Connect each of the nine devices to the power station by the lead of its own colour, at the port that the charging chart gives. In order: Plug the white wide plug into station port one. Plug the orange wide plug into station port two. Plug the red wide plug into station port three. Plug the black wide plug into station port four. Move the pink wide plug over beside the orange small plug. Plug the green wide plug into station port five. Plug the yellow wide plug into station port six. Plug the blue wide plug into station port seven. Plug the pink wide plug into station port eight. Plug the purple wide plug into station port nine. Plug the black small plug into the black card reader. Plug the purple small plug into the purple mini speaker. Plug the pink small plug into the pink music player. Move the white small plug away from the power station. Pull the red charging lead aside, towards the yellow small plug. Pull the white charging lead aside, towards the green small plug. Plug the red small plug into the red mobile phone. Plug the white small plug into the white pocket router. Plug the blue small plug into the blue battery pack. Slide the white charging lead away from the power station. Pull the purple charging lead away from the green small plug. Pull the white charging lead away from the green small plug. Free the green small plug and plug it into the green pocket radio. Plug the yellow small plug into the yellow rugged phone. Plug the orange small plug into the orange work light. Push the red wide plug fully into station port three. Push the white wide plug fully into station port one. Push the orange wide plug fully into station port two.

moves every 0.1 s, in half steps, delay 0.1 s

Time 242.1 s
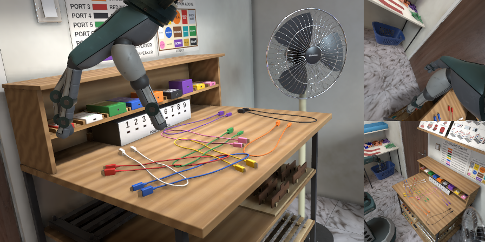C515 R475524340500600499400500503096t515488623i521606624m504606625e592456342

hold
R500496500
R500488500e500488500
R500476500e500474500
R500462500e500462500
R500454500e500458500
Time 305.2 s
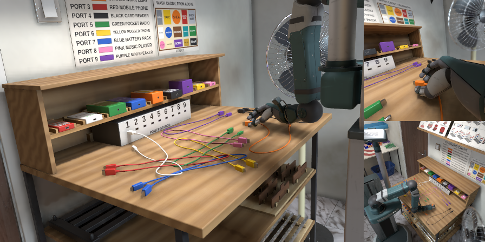C515 R556581532421553532521474594023t517528624i524566625m507566625e593474489

Rt498504500i500495500m500495500
hold
Rt498503500i500495500m500495500
Rt499504500i500495500m500495500
Ri500495500m500495500
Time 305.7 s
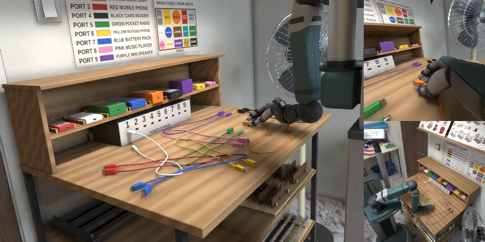C515 R556581532421553532521474594011t516533624i524560625m507559625e593475489

Rt499504500i500495500m500495500
Rt500499500i499500500m500494500
Rt500501499i499498499m500498499
Rt500508497i499495498m499496497
Rt501516495i499492497m499494496
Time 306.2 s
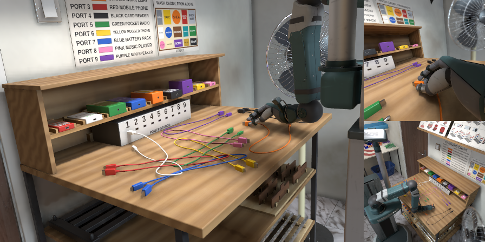C515 R557580532421553532521474594007t516534624i524557625m507556626e593475489

Rt502519494i498491497m499492496
R500496500m499491496
R500472500t501516494m499490495
R500450500t500512496i499494498m499491496
R500458498t499509497i499496499m499493497
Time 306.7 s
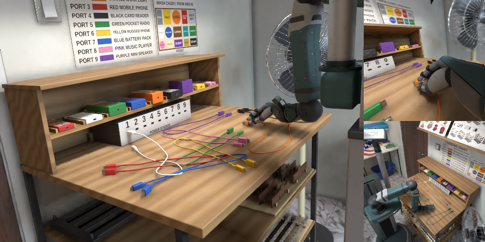C515 R556577532421553532521474594001t516539624i523554625m506556625e594469487

hold
R500498500
hold
hold
hold
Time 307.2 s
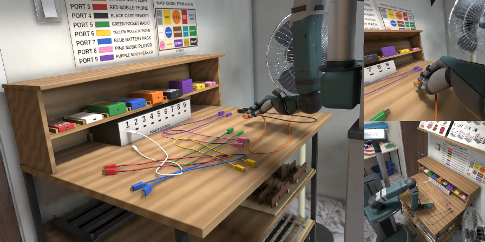C515 R557573532421553532521474594002t516538624i523554625m506556625e595467487

R493464486500498500500
R488428471500494500500
R487412460500494500500t499511496i499496498m500493496
R487414460500492500500t499513495i499495498m500492496
R484414461500492500500t499514494i499494497m500491495
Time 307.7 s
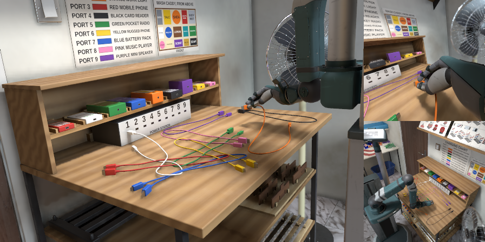C515 R555559526420553529518474595002t516538624i523554625m506556625e596451478

R484412461500492500500t499515494
R484412461500492500500
R486418464500492500500
R489448475t498513496i499496499m500492497
Rt498510497i499498500m500494497
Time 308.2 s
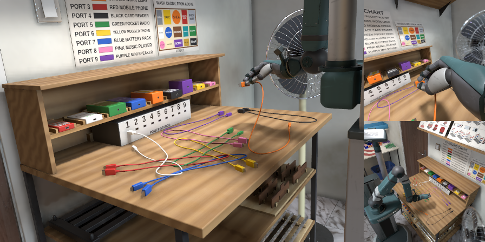C515 R551537517419553524512474596001t516538624i524553624m506555625e603432463

hold
Rm499493496
Rt498510496
hold
hold
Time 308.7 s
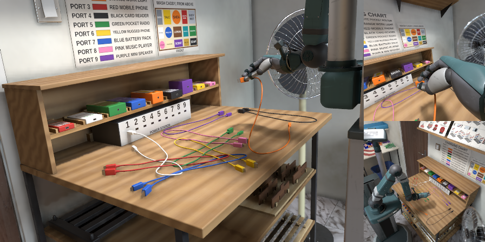C515 R551537516419553524511474596002t516538624i523553625m506556625e603432463

B494500500
B481500501
B466500501
B453500501
B444500500
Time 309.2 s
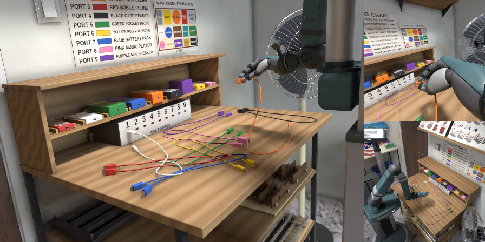C515 R545537508419553524511474596002t516538624i523553625m506556625e595432453

B439500500
B437500500
B440500501
B447500501
Rt497510496m500493497 B458500501
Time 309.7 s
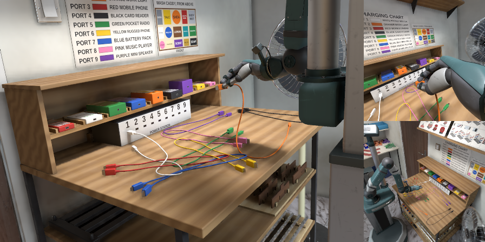C515 R525537483419553524511474596002t516538624i523553625m506556625e576432428

B471500500
B486500500
hold
hold
hold
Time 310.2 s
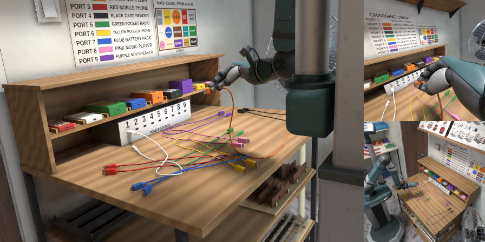C515 R520537476419553524511474596002t515537624i523553625m507556625e572432422

hold
hold
R487512511488502507500
R468524523476506515500
R446540537464510524500
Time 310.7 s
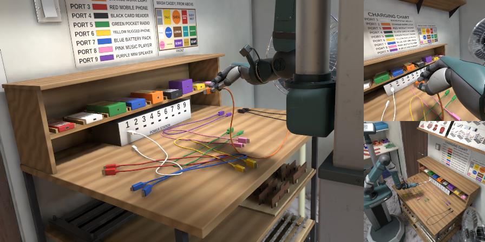C515 R517538477417551522513480597002t515537624i523553625m507556625e570434424

R434550544452514530500t498513496m499492496
R427556549448516531500t498514495i500498499m499491496
R425554548446518530500t499516494i499497498m499490495
R425554548446522528500
R426556546447524527500t499516494i499496499m499489495
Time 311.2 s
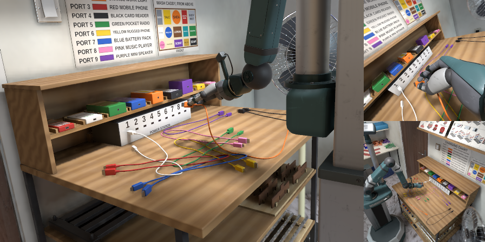C515 R501550487408537515524522594001t515538624i524553625m507556625e562444429

R424556546447526525500
R424554544447528523500
R424554544449530523500
R424552542452530520500
R429546541459526515500
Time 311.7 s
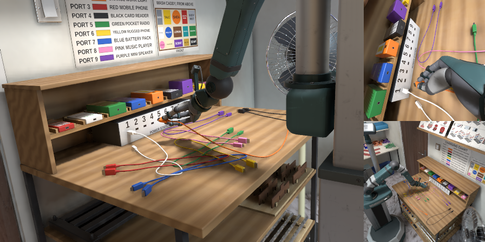C515 R478565500406523524533571562001t515538624i523552625m506556625e550462433

R438538537471520510500
R456528531485510505500
R474516523
R489506512
Rt498513495i500498499m499490495
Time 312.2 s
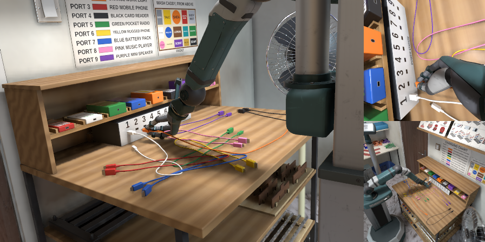C515 R465573508407522531534583544001t515538624i523552625m506556625e546474435

Rt498510497i500499500m499491496
hold
hold
Rt498511496
hold
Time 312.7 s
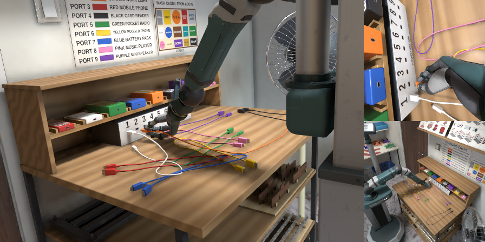C515 R465573508407522531534583544001t515538624i524553625m506556625e546474435

hold
R489496512497504503500
R479494520494508507500
R484496515494506507500
hold
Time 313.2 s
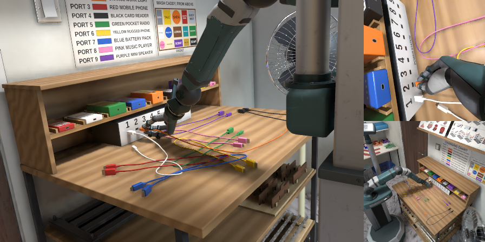C515 R462572511408520533533585541001t515538624i524553625m506556626e545476435

R502500500500500500500
hold
R500500500
R498500500
R496502501
R495504503
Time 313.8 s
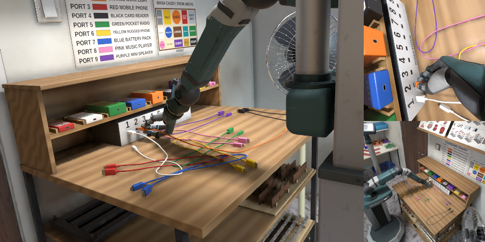C515 R462572511408520533533585541001t515538624i524553625m506556626e545477435

R495504503
R495500503
R495498503
R495498503
Rt498512496i499498499m500490495
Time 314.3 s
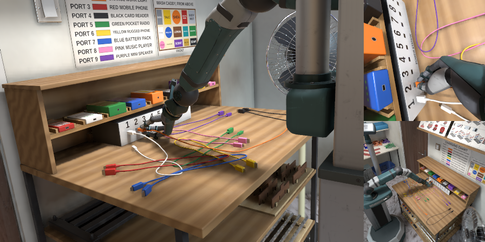C515 R461573511408520533533585541001t515538624i524552625m506556626e545478436

Rt499514495m500489495
Rt499516494i499497498m500488494
R497498503500502502500t500519492i499495497m499487493
R497498503497506505500t500521491m499486493
R495498505494508507500t500522491i499495498
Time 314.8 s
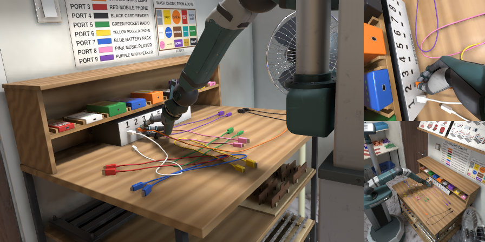C515 R461573511408519534533586540000t514539624i523551624m506556625e545478435

R492498506502498499500
R489496510510488492500m498485492
R487496511508492494500
R483496512500500502500
R481498510497504503500
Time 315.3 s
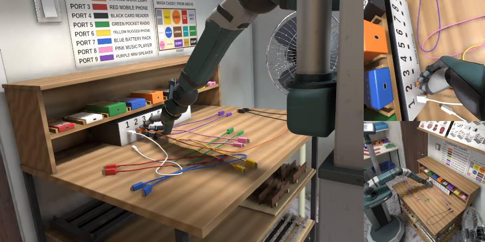C515 R460573512408521532533584542000t512540623i523550624m502556625e544479436

R483498510
R489498510
R491498512m504484491
hold
R489498510
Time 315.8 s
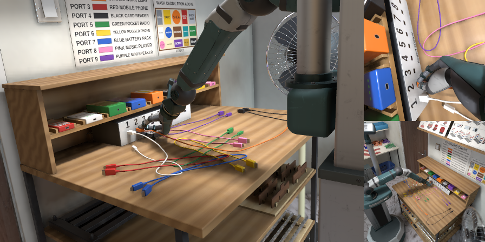C515 R459573512408520533533585541000t513541623i523549623m501556625e544480436

R490500508
hold
hold
hold
hold
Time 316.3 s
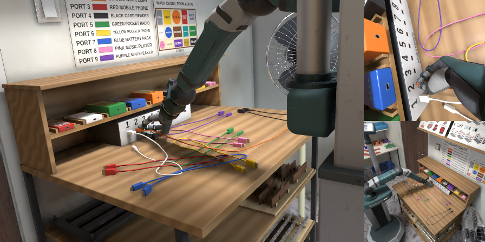C515 R459573513408520533533585541000t513541623i523549623m501556625e544480436

R490500506495506505500t501519492m504483491
R488500506489512510500
R488500506489514514500
R491498504489514514500m500485492
R490496506492510508500
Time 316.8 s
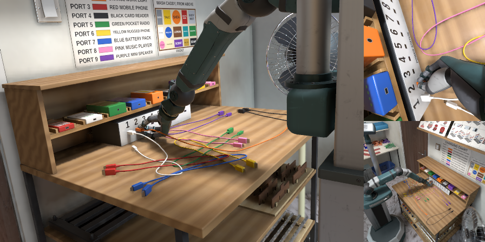C515 R459573513410516540530590531000t515540623i524550624m507557625e544480435

R492494508
R493496513505496497500
R494496515512490493500
R495498513515486489500
R493498511513486489500
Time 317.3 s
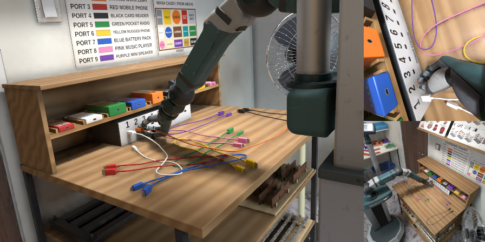C515 R459573513409518536532588536000t515540623i524550624m508557625e544481436

R494498509508492494500
R492496508504496499500
hold
hold
R501498504t499519492i499498499m498485493
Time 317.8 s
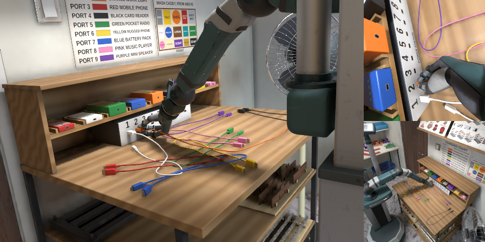C515 R459573513408520533533585540000t515540623i524550624m508557625e544481436

R506498499t499517492
R508498500500500500500t498516493i499499500m497486493
Rt498515493
Rt498515494
Rt498514494m499484491
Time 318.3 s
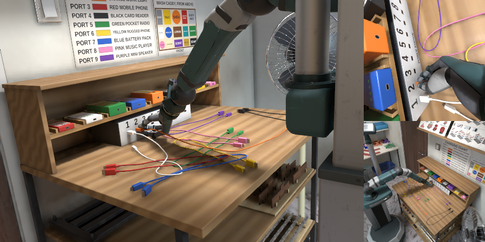C515 R459572513408520533533585541000t515540623i523552625m505557626e544480436

R504500499t498513495
R500500502
R495502503t499510496m504488493
R498500501t500504499i500501500m503496499
R500500498t501499500i500502501m500502501
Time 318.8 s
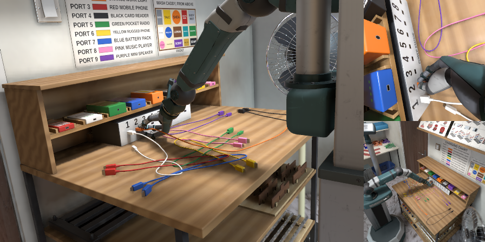C515 R459573513408520533533585541000t514540623i523551624m503556625e544480436

R502500500t500497500i500504500m497503500
Rt500495500i501507500m499505500
Rt500491500i501512500m500509499
Rt500492501i501510501m503506500
Rt500495501i500506501m503503500
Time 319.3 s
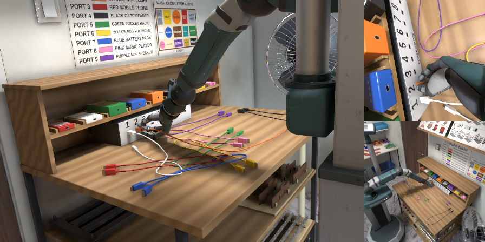C515 R459573513408520533533585541017t515531624i524562625m503564625e544480436

R502500499m503501501
R507498497m502500500
R516494493
R529492490500502500500
R540488489500504500500
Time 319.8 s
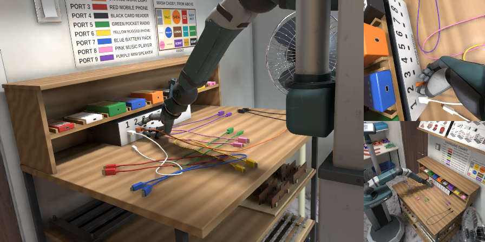C515 R462572512408520534533585540020t515529625i524564625m506564625e545477436

R545478490
R545470492500504500500
R538470495500504500500
R528476496
R515488499500502500500
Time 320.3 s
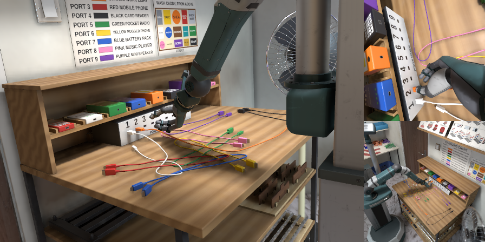C515 R473565510409519537534585539020t515529625i524564625m506564625e550466435

hold
hold
hold
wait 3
R496500483509490496500t500497500i500503500m500503500
R490504463518480492500
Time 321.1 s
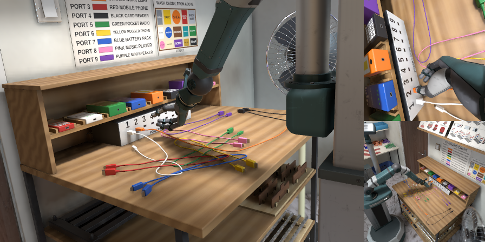C515 R473565509409520535534584542021t515529625i524565625m506565625e550465435

R483506441529468488500
R477508425539460484500
R476508416545456484500
R475508414547456484500
R475508412547458484500
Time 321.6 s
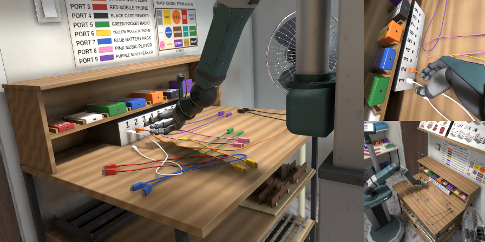C515 R467567490404525510523559577026t515526625i524567625m506568625e546464430

R475508412549458483500
R477508413551460485500
R478508411551462485500
R480508409551462485500
R480508409553464486500
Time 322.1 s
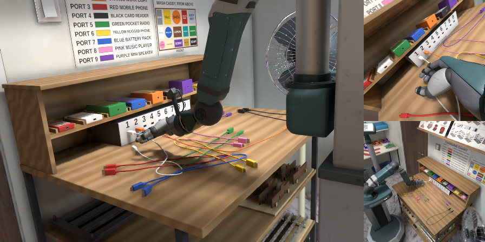C515 R462570467408539491497516599026t515526625i524567625m506567625e540466424

R483508408554464488500
R484508410552468490500
R487506425543474492500
R490504444532482495500
R493502470517490498500
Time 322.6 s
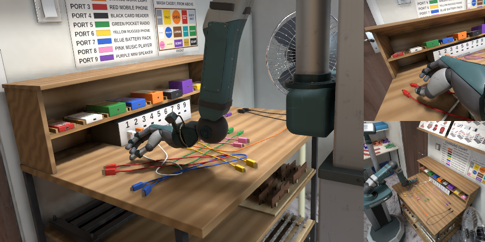C515 R460572447416552488472476593026t515526625i524567625m506567625e534469417

hold
R499500496
R500500498500500500500
hold
hold
hold
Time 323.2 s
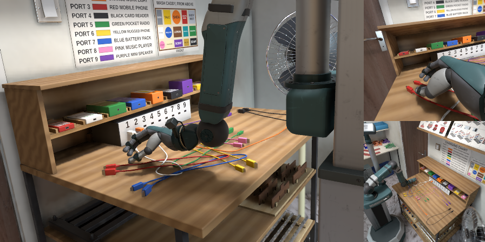C515 R459572446416553488470474592026t515526625i524567625m506567625e534469416

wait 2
R488504497500498500500
R475512494
R459522492500496500500
R451526491500494500500
R457526490
